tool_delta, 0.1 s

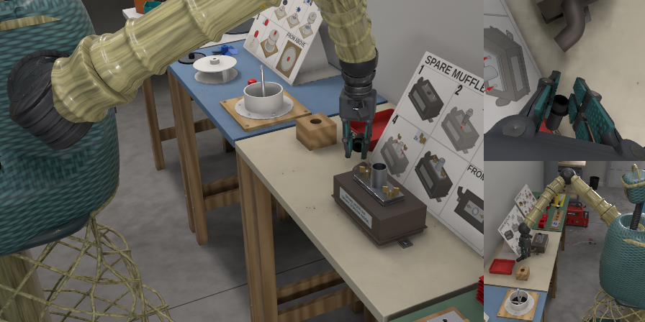R 226 751 1314, 0 100 0, -96 0 28, 25. Base. Camera 812, -4 50 86, 100 7 0

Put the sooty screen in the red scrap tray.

R481502476500500503475
